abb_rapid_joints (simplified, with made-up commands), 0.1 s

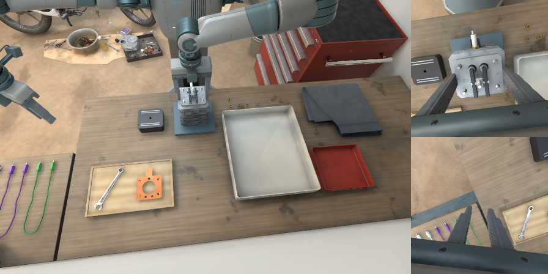R joints 124 67 -113 94 -77 98 -123, 559 -511 227, 0 0 -100, 52 85 0, 33. L joints 113 14 -101 112 -71 78 -88, 480 -20 173, 0 0 -100, 1 100 0, 96. Torso joints 670. Base. Camera 973 -44 813, -43 7 -90, 12 99 2
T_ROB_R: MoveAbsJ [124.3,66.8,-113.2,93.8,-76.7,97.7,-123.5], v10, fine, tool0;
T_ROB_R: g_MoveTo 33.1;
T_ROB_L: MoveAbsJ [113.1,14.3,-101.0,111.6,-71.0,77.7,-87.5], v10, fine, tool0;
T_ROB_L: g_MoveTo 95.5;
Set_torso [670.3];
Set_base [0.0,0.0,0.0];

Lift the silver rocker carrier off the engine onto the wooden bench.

T_ROB_R: MoveAbsJ [124.3,66.9,-113.2,93.9,-76.7,97.7,-123.4], v10, fine, tool0;
T_ROB_L: MoveAbsJ [114.3,14.4,-99.7,110.8,-69.2,79.1,-88.2], v60, fine, tool0;
T_ROB_L: g_MoveTo 79.8;
Set_base [0.0,-0.2,0.0];
